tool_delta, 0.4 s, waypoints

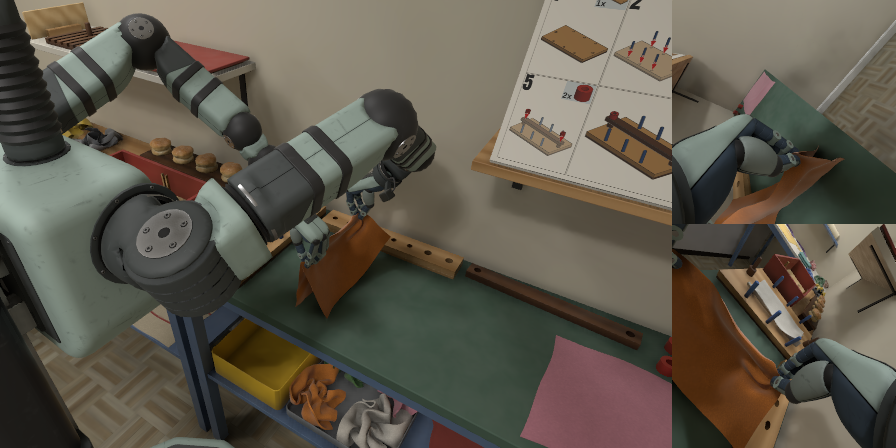R 62 571 835, 0 100 1, -84 0 54, 0, tips 13 37 102, 14 47 106, 4 45 104, -11 40 102. L -44 570 674, -1 100 -1, -84 0 54, 0, tips 13 -33 105, 19 -41 105, 4 -40 106, -11 -39 102. Base. Camera 694, 1 58 81, 100 -2 0

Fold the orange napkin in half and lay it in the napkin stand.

R495517462500500502501t503518492i503483493m500494497r500500500 L496519462500500500500t503472486i497514494m500509495r500500500 B500500499
